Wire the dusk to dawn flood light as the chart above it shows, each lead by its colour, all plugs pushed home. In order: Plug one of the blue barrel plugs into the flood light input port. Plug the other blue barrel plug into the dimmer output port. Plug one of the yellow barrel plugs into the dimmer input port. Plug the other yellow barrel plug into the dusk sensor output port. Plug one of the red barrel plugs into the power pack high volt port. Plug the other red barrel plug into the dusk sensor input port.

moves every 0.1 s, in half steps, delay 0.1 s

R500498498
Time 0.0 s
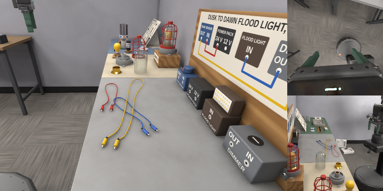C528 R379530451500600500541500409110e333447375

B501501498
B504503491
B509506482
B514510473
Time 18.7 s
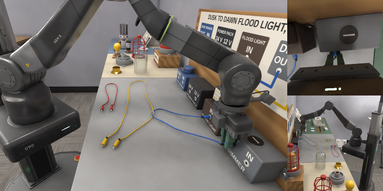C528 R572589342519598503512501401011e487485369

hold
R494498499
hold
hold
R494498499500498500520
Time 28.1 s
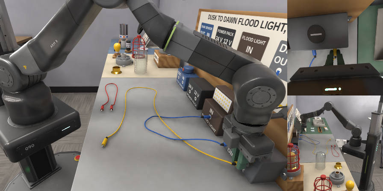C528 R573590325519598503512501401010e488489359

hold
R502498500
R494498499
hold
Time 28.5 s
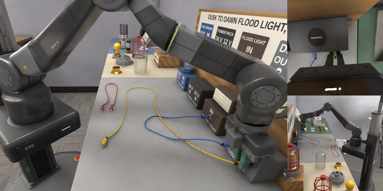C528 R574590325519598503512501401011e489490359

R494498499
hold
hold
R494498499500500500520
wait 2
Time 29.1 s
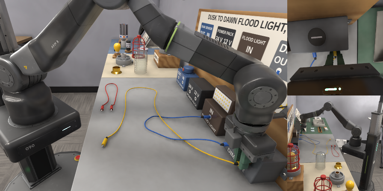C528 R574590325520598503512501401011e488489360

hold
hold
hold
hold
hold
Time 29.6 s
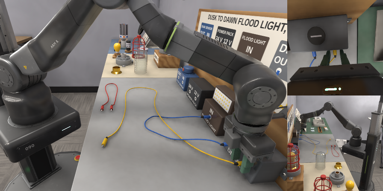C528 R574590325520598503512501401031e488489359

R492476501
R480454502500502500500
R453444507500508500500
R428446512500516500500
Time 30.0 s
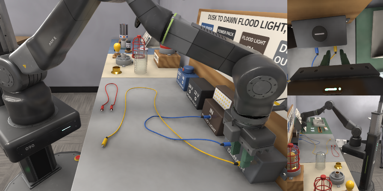C528 R571583325520598503511501401031e485486360

R413458518500534500500
R405476523500550500500
R400490527500558500500
R400494527500562500500
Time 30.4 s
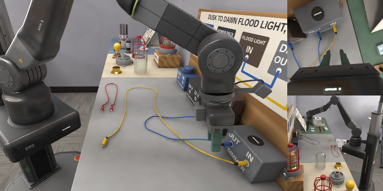C528 R551576330521598497481501402031e471470365

R400496527500564502500
R400498527500564502500
R400500527500562500500
R400500527500562500500
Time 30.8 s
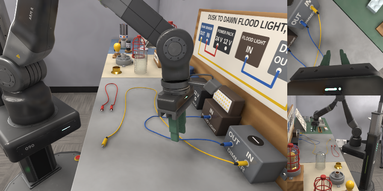C528 R529576336516598487437500422031e457459371

R400498527500564500500
R402498527500564500500
R402498527500562500500
R400500527500562500500
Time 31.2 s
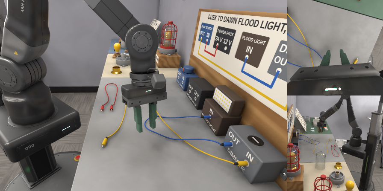C528 R508576342509598481408501461031e445453376

R400506527500562500500
R402512527500558502500
R410528526502544502500
R425542520502528500500
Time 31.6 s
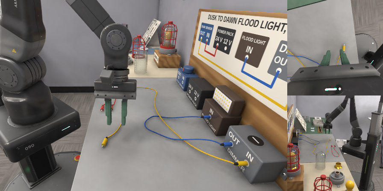C528 R486578348500598479400501504031e434449379

R456546511500512500500
R483540504
R498524502
hold
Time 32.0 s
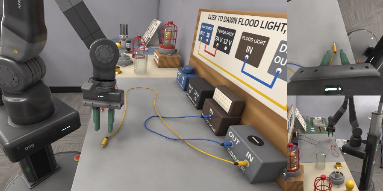C528 R478587350498598479401500513031e437450380

hold
hold
R498516498500502500500
R498532498
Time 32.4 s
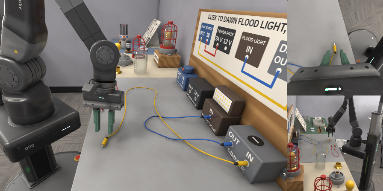C528 R478588350498598479401501513031e438450380

R500536498
R502534498
R500528498
R498520498
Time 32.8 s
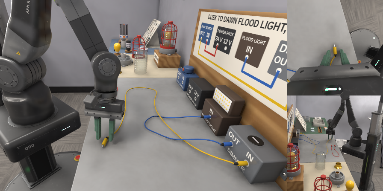C528 R478595349497598479401500513031e447454379

R498510500
hold
hold
R498500500502502500470
hold
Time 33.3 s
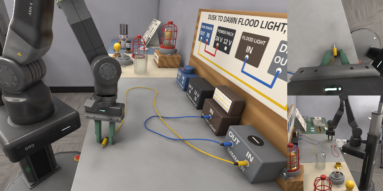C528 R478598349497598479401500513031e451455378

R500500498500500500500
hold
hold
hold
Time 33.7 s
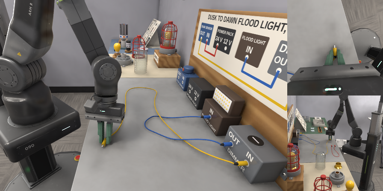C528 R478598349497598479401500514013e451455378

hold
hold
R498478500
R502454504500498500500
R509438523500494500500
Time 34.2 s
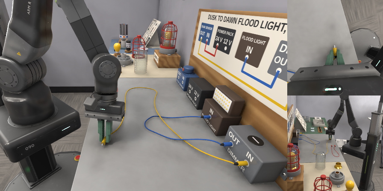C528 R478595349497598479401500514011e449454378

R523436547500488500500
R532452568500478500500
R541472581500468500500
R546488588502462500500
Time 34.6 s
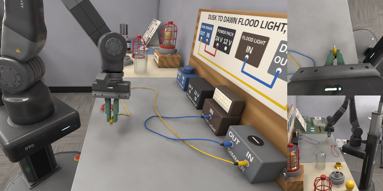C528 R483584359500598479400500504011e435449384

R548498592502460500500
R548502592502458500500
R546504590502456500500
R546504590502456500500
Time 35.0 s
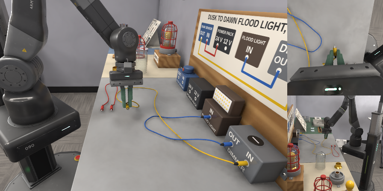C528 R493582379506598480404500473011e437450392

R548504592502458500500
R548504590502458500500
R546504590502456498500
R546502590500456498500
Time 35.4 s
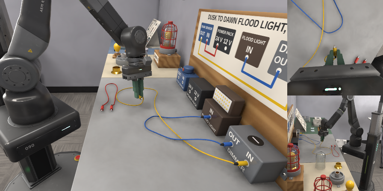C528 R504583399511598483417500444011e442453400

R546502590500458500500
R546504590502458500500
R546504590502458500500
R546502590502458500500
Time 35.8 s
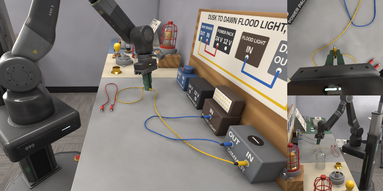C528 R516584422517598488444500417011e447457409

R546502590502458500500
R546500590502458498500
R546502590500458498500
R546502588500456500500
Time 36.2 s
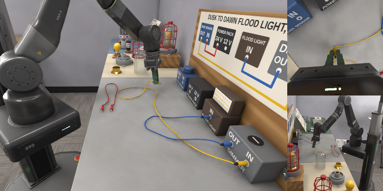C528 R526584443520598495473500404011e452463418

R546502588502458500500
R546504588502464500500
R551506584500470500500
R556514571500478498500
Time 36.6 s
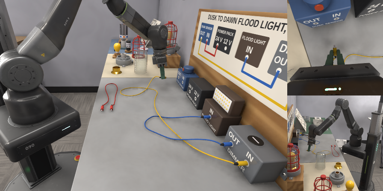C528 R537586463520598500503500400011e458471427

R560520553502488498500
R553516528
R541508509
R522500501
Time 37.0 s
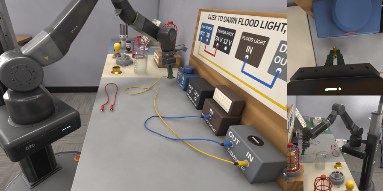C528 R549589473520598502511500401011e467483435

hold
R498498500
hold
hold
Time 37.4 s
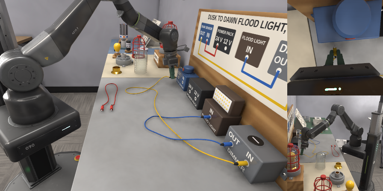C528 R551589473520598503511500401011e468484435

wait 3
R506498501
R514498502500498500500
R518500502
R518500502
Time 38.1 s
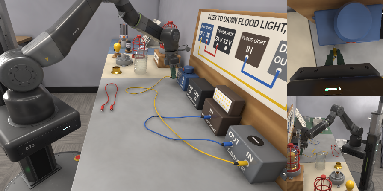C528 R553589474520598503512500401011e469486435

R518498500
R522498502500500500500
R520498502
hold
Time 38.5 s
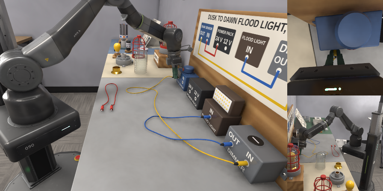C528 R556589474518598502512499401011e472489436

R502500500
R496500500
R494498497
hold
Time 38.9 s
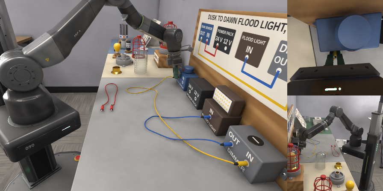C528 R556589474520598502512500401011e472488436

hold
R496498498500500500520
hold
hold
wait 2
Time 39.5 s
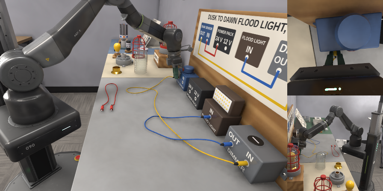C528 R556589474520598502512500401023e471488436

hold
R498500500
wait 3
R492478497
R483456492
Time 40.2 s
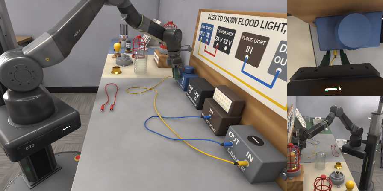C528 R556590474520598502512500401031e471488436

R462444478500504500500
R444448459500512500500
R432460444500524500500
R427476435500536500500
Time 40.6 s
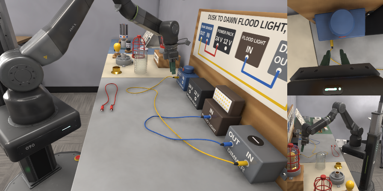C528 R548579469520598502508500400031e464477431

R425488431500544500500
R424494429500548500500
R424496427500550502500
R426498427500550502500
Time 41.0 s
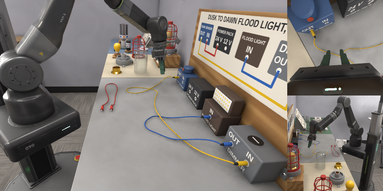C528 R532576454520598496476501403031e453465422

R426500427498550500500
R424500429498550500500
R426498429500550500500
R426498427500550502500
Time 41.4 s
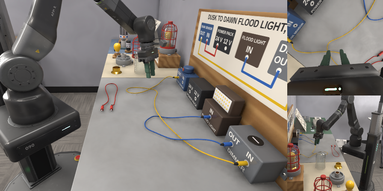C528 R517576440518598489445500417031e443457415

R426498427500548502500
R426500429500548500500
R426500427498550500500
R426500427498550502500
